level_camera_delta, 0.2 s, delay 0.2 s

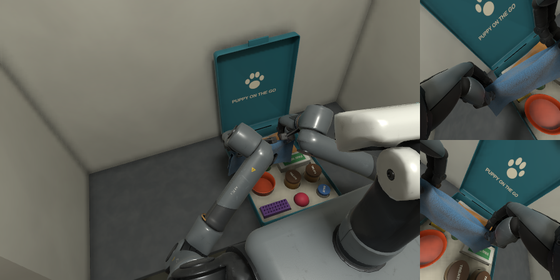R 200 735 605, 0 100 -1, -25 1 97, 2, tips 17 41 122, 25 61 124, 6 60 124, -14 43 56. L 30 743 562, 0 100 -2, 25 -1 -97, 2, tips 18 -42 121, 25 -62 125, 6 -59 124, -14 -43 56. Base. Camera 930, -7 76 64, 100 9 0

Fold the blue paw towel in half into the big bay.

R545499508500496500498t503518492i499489496m500488494r500500500 L546497500501496500498t502483493i499513495m500510496r500500500 B500500500
